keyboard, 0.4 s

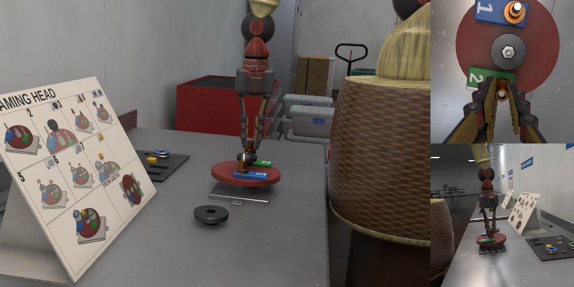R 103 259 1145, 0 100 0, -100 0 1, 15. Camera 373, 1 23 97, 100 -5 0

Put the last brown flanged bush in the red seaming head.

> f18 x7
